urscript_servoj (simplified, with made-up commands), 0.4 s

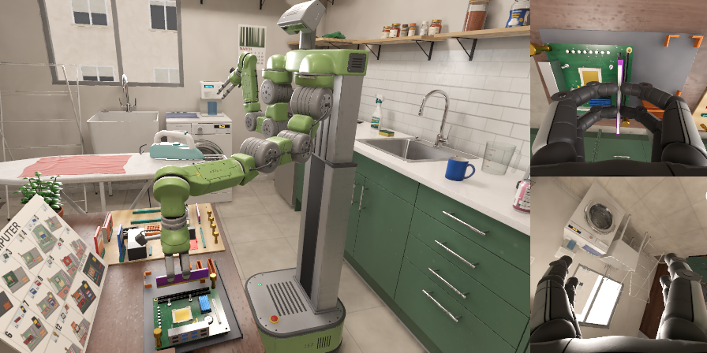R joints 72 -3 82 89 111 159 -9, 221 -631 1229, 24 -75 -62, 74 56 -39, 126, tips 18 -74 147, 18 74 147, -18 74 147, -18 -74 147. L joints 33 33 46 15 38 -115 99, 562 507 851, 0 0 -100, 7 -100 0, 1, tips 19 9 130, 18 -8 130, -18 -8 130, -18 9 130. Torso joints 671. Base. Camera 557 1222 1381, -28 -90 -34, -96 28 4
right: servoj([1.2642, -0.0563, 1.4399, 1.5580, 1.9361, 2.7706, -0.1545])
right: rq_move(0)
right: set_thumb([0.018, -0.074, 0.147])
right: set_index([0.018, 0.074, 0.147])
right: set_middle([-0.018, 0.074, 0.147])
right: set_ring([-0.018, -0.074, 0.147])
left: servoj([0.5734, 0.5776, 0.7982, 0.2633, 0.6656, -2.0050, 1.7334])
left: rq_move(252)
left: set_thumb([0.019, 0.009, 0.130])
left: set_index([0.018, -0.008, 0.130])
left: set_middle([-0.018, -0.008, 0.130])
left: set_ring([-0.018, 0.009, 0.130])
set_torso([0.671])
set_base([0.000, 0.000, 0.0000])

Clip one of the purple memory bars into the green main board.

right: servoj([1.2642, -0.0577, 1.4319, 1.5663, 1.9390, 2.7675, -0.1516])
left: servoj([0.5729, 0.5829, 0.7341, 0.2480, 0.6110, -1.8988, 1.6788])
left: rq_move(255)
left: set_thumb([0.019, -0.002, 0.122])
left: set_index([0.018, 0.009, 0.118])
left: set_middle([-0.018, 0.010, 0.117])
left: set_ring([-0.018, -0.009, 0.118])
set_torso([0.672])
set_base([0.000, 0.000, 0.0001])
